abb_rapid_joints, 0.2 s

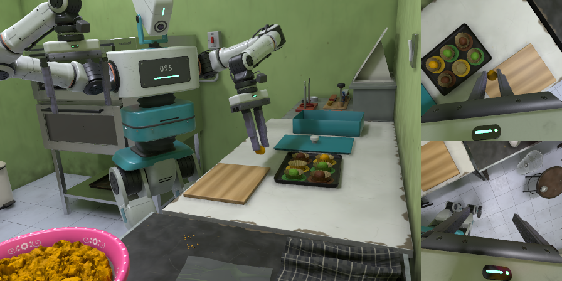R joints 133 70 -99 107 -65 115 -139, 358 -362 293, 0 0 -100, 0 -100 0, 128. L joints 111 27 -112 99 -90 71 -104, 528 110 111, 29 2 -96, 8 -100 1, 29. Torso joints 328. Base. Camera 1327 -592 438, -81 52 -28, 56 83 -7
T_ROB_R: MoveAbsJ [133.2,69.7,-99.4,106.5,-65.5,115.2,-138.8], vmax, fine, tool0;
T_ROB_R: g_MoveTo 128.0;
T_ROB_L: MoveAbsJ [110.8,27.1,-111.8,99.2,-90.1,70.6,-103.9], vmax, fine, tool0;
T_ROB_L: g_MoveTo 29.2;
Set_torso [328.2];
Set_base [0.0,0.0,0.0];

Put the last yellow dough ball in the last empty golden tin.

T_ROB_R: MoveAbsJ [133.2,69.6,-99.3,106.5,-65.4,115.3,-138.8], vmax, fine, tool0;
T_ROB_L: MoveAbsJ [112.0,33.8,-114.4,99.7,-89.8,69.3,-110.4], vmax, fine, tool0;
T_ROB_L: g_MoveTo 28.7;
Set_base [-0.2,0.0,0.0];
